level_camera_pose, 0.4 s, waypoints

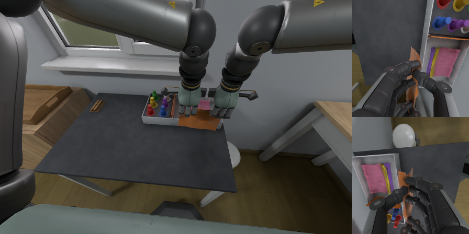R 167 361 340, 1 99 13, -8 13 -99, 0, tips 0 -13 143, 23 -1 143, 0 3 147, -23 -7 143. L 47 363 351, 1 99 13, 9 -13 99, 0, tips 0 13 142, 23 10 142, 0 -3 146, -23 8 143. Base. Head 5 48. Camera 568, 0 75 67, 100 0 0
R542590335501599513492513401000t500500500i500500500m500500500r500500500 L512591338501599513509487599000t500500500i500500500m500500500r500500500 B500500500 E500500

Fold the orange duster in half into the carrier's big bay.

R542591338501599514492514401000t500514494m500487494r500497498 L512591341501599514509486599000t500489495i500499500m500511495r500503498
